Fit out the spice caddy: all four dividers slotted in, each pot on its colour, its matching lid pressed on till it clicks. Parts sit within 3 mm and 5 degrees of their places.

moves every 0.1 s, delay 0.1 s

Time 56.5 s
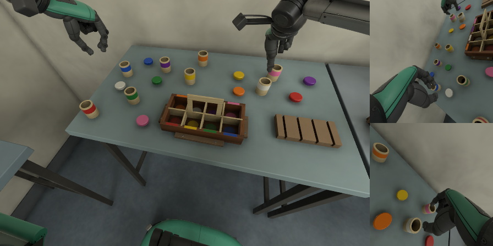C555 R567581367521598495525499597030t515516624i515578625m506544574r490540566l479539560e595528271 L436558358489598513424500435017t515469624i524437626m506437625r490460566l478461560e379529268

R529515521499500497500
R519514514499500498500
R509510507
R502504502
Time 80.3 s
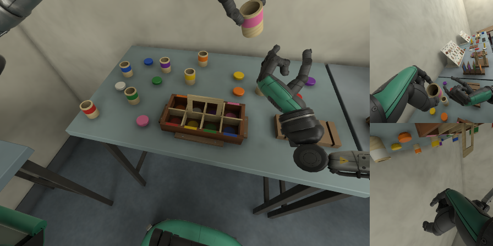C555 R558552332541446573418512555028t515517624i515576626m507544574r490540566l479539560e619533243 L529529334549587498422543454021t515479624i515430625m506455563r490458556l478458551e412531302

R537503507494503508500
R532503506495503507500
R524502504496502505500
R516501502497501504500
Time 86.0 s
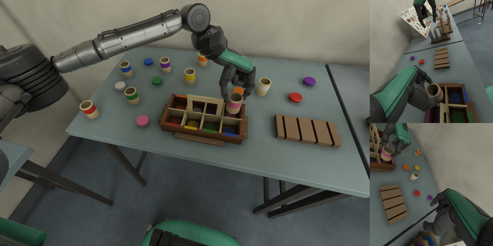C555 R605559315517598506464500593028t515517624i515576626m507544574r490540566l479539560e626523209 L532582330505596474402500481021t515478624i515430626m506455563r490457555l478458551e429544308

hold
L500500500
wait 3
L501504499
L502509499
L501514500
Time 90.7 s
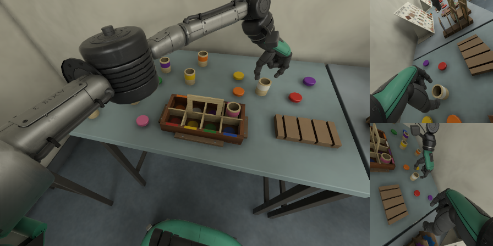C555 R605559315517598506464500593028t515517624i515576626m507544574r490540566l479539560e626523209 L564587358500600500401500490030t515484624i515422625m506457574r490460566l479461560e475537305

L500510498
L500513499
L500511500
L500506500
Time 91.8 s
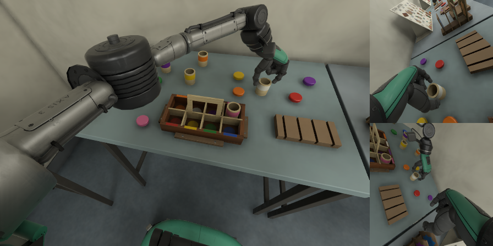C555 R605559315517598506464500593028t515517624i515576626m507544574r490540566l479539560e626523209 L564593357500600500401500490030t515484624i515422625m506457574r490460566l479461560e475540304

Lt500495500i500504500
Lt500496500i500504500
Lt500496500i500504500
Lt500498500i500501500
Lt501493499i501506499m500500499r500499498l500500499
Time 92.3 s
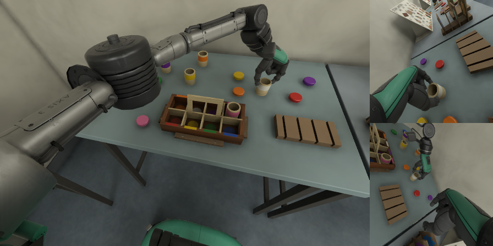C555 R605559315517598506464500593028t515517624i515576626m507544574r490540566l479539560e626523209 L564593357500600500401500490022t515478625i515427625m506457574r490460566l479461560e475540304

Lt501488497i501512498m500500497r500500497l500500497
Lt501486497i501514497l501500497
Lt501485497i502515497m500500497r500500497
L498494499i502515497m500500497r500500497l501499497
L495488498m500500497
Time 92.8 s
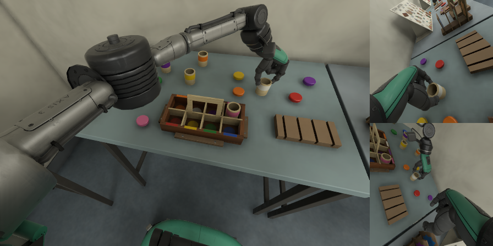C555 R605559315517598506464500593028t515517624i515576626m507544574r490540566l479539560e626523209 L564593357500600500401500490019t515477624i515428625m506457571r491460562l479461557e475540304

L486483495m500500497r500500497l500500498
L475482491m500500497r500500497l500500498
L465483488
L459485485m500500497r499499498l500499498e446493510
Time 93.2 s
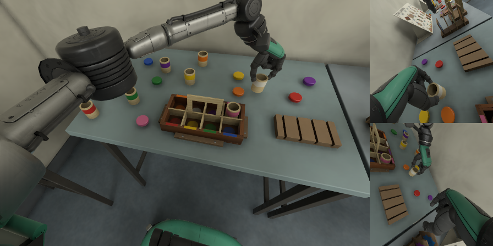C555 R605559315517598506464500593028t515517624i515576626m507544574r490540566l479539560e626523209 L556586354500600501401500490019t515477625i515428625m506457567r491460559l479460553e464539308

L457487484499500501500
L457489484
L456492484m500499498r500499499l500499499
L455493484
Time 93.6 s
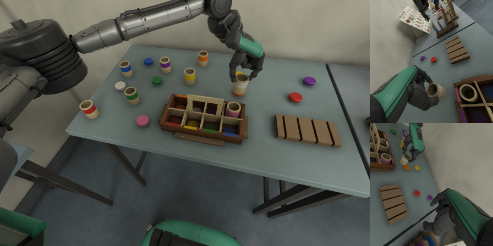C555 R605559315517598506464500593028t515517624i515576626m507544574r490540566l479539560e626523209 L538580348500600501401500489019t515477625i515428625m506457564r490459558l479459552e441536311

L455494484e455497490
L456496484r500499499e456496487
L456498484e458498484
L457500485e461500482
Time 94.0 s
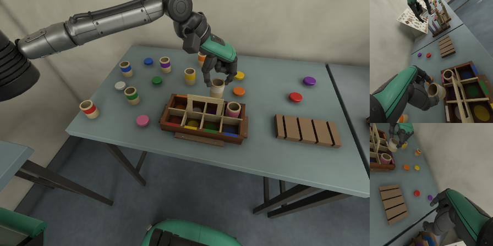C555 R605559315517598506464500593028t515517624i515576626m507544574r490540566l479539560e626523209 L519578341500600501401500489020t515477625i515428625m506456563r490458556l478459551e421535306

L466505488e470501484
L477510492
L489509496
L497505499
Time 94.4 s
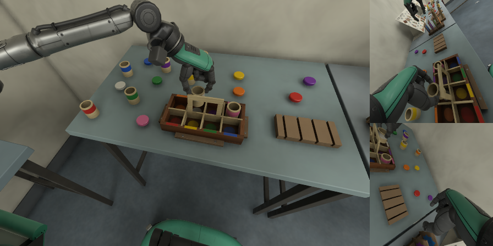C555 R605558315517598506464500593028t515517624i515576626m507544574r490540566l479539560e627523209 L506581336500600500401500489020t515477625i515428625m506456563r490458556l478459551e407536299

L500502500
hold
hold
L500504500
L501509501
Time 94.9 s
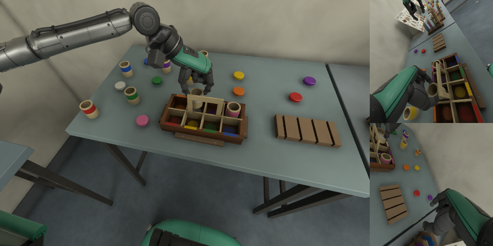C555 R605558315517598506464500593028t515517624i515576626m507544574r490540566l479539560e626523209 L505582336500600500401500489020t515477625i515428625m506456563r490458556l478459551e406536299

L501513501
L501515500
L500514499
L500512499
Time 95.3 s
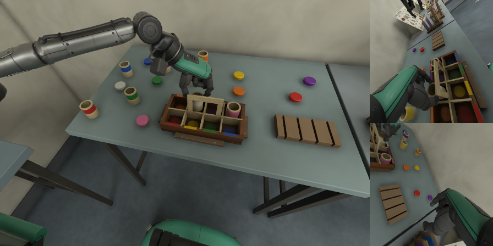C555 R605559315517598506464500593028t515517624i515576626m507544574r490540566l479539560e626523209 L506587336499600500401499490020t515477625i515428625m506456563r490458556l478459551e407538299

L499508500
L500505500
hold
hold
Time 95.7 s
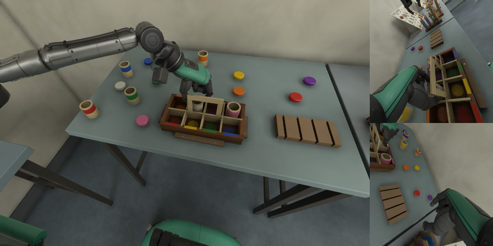C555 R605558315517598506464500593028t515517624i515576626m507544574r490540566l479539560e626523209 L506591336499600500401499489020t515477625i515429625m506456563r490458556l478459551e407540299

Lt500489498i501511498r500499500
Lt500496499i500504499
Lt500501500i500499500r500501500
Lt500501500r500501500
Lt500501500i500498500
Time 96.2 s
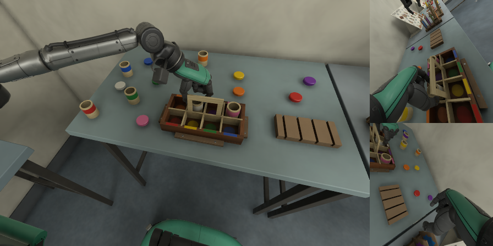C555 R605559315517598506464500593028t515517624i515576626m507544574r490540566l479539560e626523209 L506591336500600500401500489022t515478625i515428625m506456563r490458556l478459551e407540299

Lt500502500i500498500
Lt500506500i500494500m500500502r500500501l500501501
Li500495500m500501506r500502503l501502503
Lt500504500i500497500m500502507r500501506l500502505
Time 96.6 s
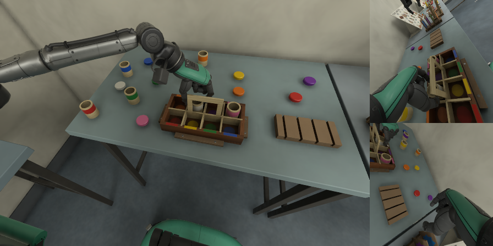C555 R605558315517598506464500593028t515517624i515576626m507544574r490540566l479539560e626523209 L506591336499600500401499489028t515482625i515423625m506456564r490458557l478459552e407540299

Lt500501500m500501507
L499498500m500500505r500500503
L498490501m500499504r500500502l501500502
L495482503r500500502
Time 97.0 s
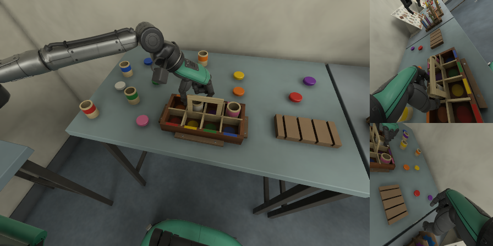C555 R605558315517598506464500593028t515517624i515576626m507544574r490540566l479539560e626523209 L506591336499600500401499489030t515485625i515422625m506457572r490460562l478461556e407540299

L484483512502502500500l501500502
L471488522503503500500r500500502l500500502
L462492529504503500500r500500502e485493490
L458495532505503500500
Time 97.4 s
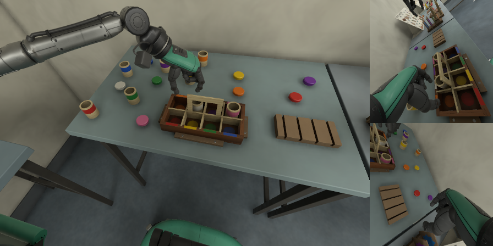C555 R605559315517598507464500593028t515517624i515576626m507544574r490540566l479539560e626523209 L497584343500600503400500492031t515485625i515422625m506456574r490460565l479461559e404538297

L457496533505503500500
L457498533504503500500
L457498533504503500500
L457498533505503500500
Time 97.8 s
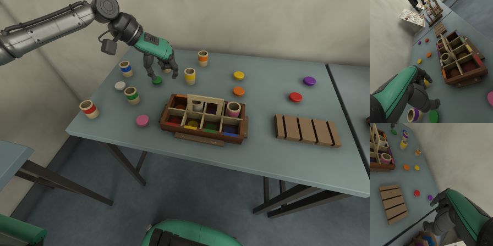C555 R605558315517598506464500593028t515517624i515576626m507544574r490540566l479539560e626523209 L478583358501599510400501497031t515485625i515422625m506456574r490460566l479461559e399537293

L457499533505503500500
L457500533505503501500e503498503
L457501533505503501500e506497506
L457501533505503501500
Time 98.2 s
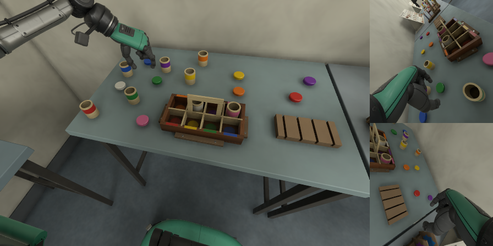C555 R605558315517598506464500593028t515517624i515576626m507544574r490540566l479539560e626523209 L459582373501598517400501502031t515485625i515422625m506456574r490460566l479461559e399537293

L458502533505504500500
L459504532505503500500
L468508524504502501500
L479509516503502501500
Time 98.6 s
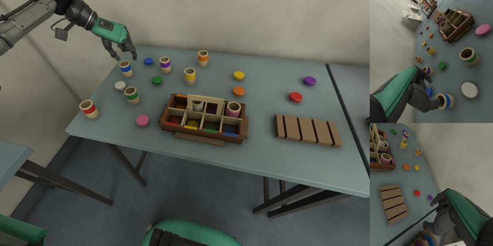C555 R605558315517598506464500593028t515517624i515576626m507544574r490540566l479539560e626523209 L441584387503597524400501506031t515485625i515422625m506456574r490460566l479461559e405538298

L490507508
L497504502
L499502500
hold
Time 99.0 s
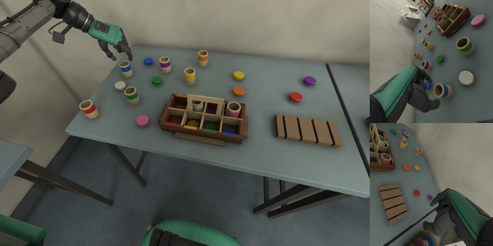C555 R605558315517598506464500593028t515517624i515576626m507544574r490540566l479539560e626523209 L437587390503597525400501508031t515485625i515422625m506456574r490460566l479461559e410538301

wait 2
L500502498
L500505497
L500510498
L500514500
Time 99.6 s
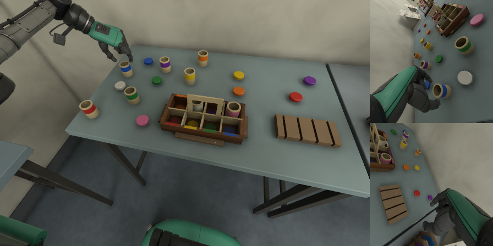C555 R605558315517598506464500593028t515517624i515576626m507544574r490540566l479539560e626523209 L437588389502597525400500508031t515485625i515422625m506456574r490460566l479461559e409539300

L500511500
L500506500
hold
L500500499
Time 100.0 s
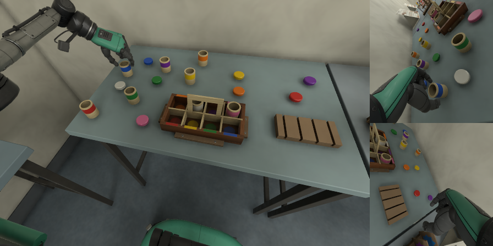C555 R605558315517598506464500593028t515517624i515576626m507544574r490540566l479539560e626523209 L437592389502597525400500508031t515485625i515422625m506456574r490460566l479461559e410541300

hold
hold
Lt500497500i500503500
Lt500494500i500505500
Li500505500
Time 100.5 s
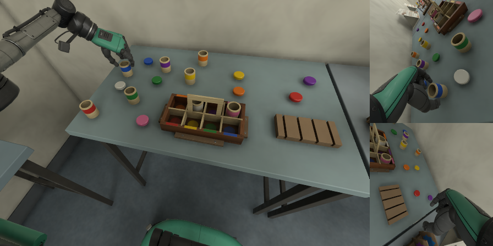C555 R605558315517598506464500593028t515517624i515576626m507544574r490540566l479539560e626523209 L437593389502597526400500508030t515484625i515422625m506456574r490460566l479461559e409541300

Lt500495500i500505500
Lt500495500i500505500
Lt500495500i500505500
Lt500495499i500505499
Lt501490498i501510498m500500497r500500497l500500498
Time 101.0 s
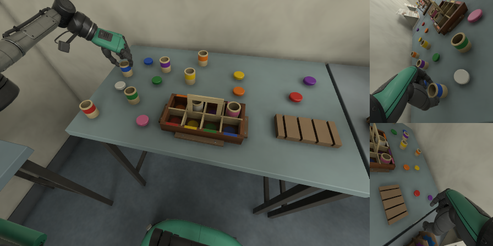C555 R605558315517598506464500593028t515517624i515576626m507544574r490540566l479539560e626523209 L437593389502597526400500508021t515478625i515428626m506456574r490460566l479461559e409541300

L500499500t502486496i502514496l501500497
L502495498m500500497
L505489496t501484496i502515496m500500497r500500497l501499497
L512483490m500500497e485492491
L521479483i501515497m500500497r499500497l500500498
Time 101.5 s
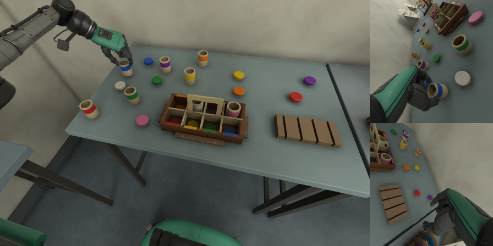C555 R605558315517598506464500593028t515517624i515576626m507544574r490540566l479539560e626523209 L438590388502597526400500508020t515477624i515429625m506456570r491460562l479461556e408540299

L528476476m500500497r499500497l500500498
L533473473
L536472472m500500497r500499497l500499498
L537473471
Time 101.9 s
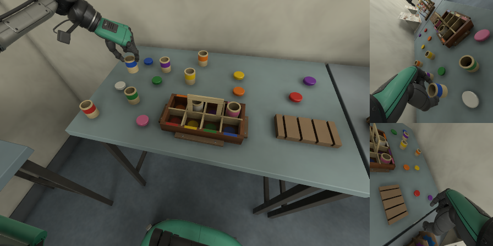C555 R605558315517598506464500593028t515517624i515576626m507544574r490540566l479539560e626523209 L450580379502597526400500508020t515477624i514429625m507456566r490460559l479460553e399537294

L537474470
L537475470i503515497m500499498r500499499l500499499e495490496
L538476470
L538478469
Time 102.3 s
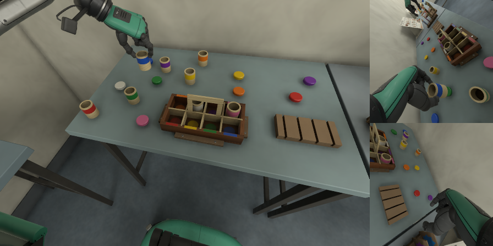C555 R605558315517598506464500593028t515517624i515576626m507544574r490540566l479539560e626523209 L466569366502597526400500508020t515477624i515429625m507456564r490459557l478459552e395533291

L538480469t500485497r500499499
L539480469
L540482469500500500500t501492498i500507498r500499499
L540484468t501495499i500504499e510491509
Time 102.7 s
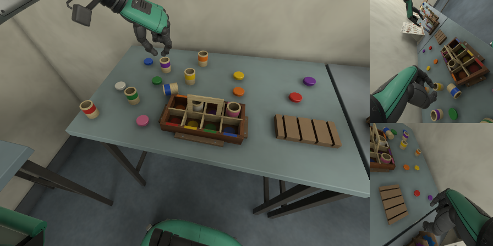C555 R605559315517598506464500593028t515517624i515576626m507544574r490540566l479539560e626523209 L483560353502597526400500508000t515464622i517443622m507455563r490458556l478459551e397531292

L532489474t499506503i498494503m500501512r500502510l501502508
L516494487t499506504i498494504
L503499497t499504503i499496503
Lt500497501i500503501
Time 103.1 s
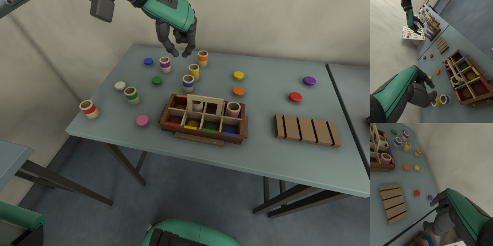C555 R605559315517598506464500593028t515517624i515576626m507544574r490540566l479539560e626523209 L495555342502597526400500508002t515465623i516440625m507457572r490460563l479461557e400528295

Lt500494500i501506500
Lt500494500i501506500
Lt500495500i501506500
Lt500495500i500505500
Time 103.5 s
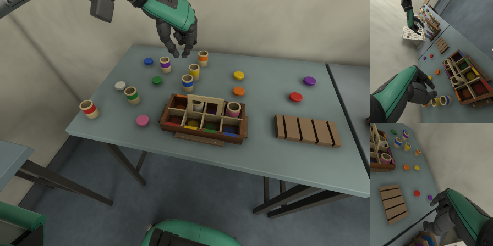C555 R605558315517598506464500593028t515517624i515576626m507544574r490540566l479539560e626523209 L495555342502597526400500508000t515461624i516444626m507456575r490460566l479461559e400528295

Lt501494498i501507498m500500499
L500501501t501493497i501509497m500500498r500500499l500500499
L501505505t500502499i500499499m500500499
L502512510t500516501i499484501r499500500l500501500
